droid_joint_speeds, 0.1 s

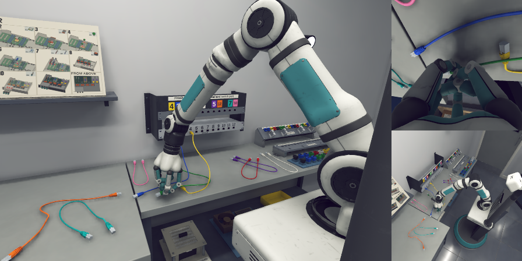R joints -25 30 109 19 38 165, 517 272 886, 0 22 -98, -90 -42 -9, 8, tips 0 -1 140, -14 4 115, 6 14 141, -8 17 142, 21 8 90. Torso joints 654. Base. Camera -142 447 1308, 87 -40 -27, -41 -91 2

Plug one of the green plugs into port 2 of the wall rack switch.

[-0.02, 0.11, -0.19, -0.15, 0.30, -0.45, 1.00, 0.000, 0.000, 0.000, 0.000, 0.000, 0.000, 0.000, 0.000, 0.000, 0.000, 0.000, 0.000, 0.000, 0.000, 0.000, 0.000, 0.000, 0.000, 0.00]
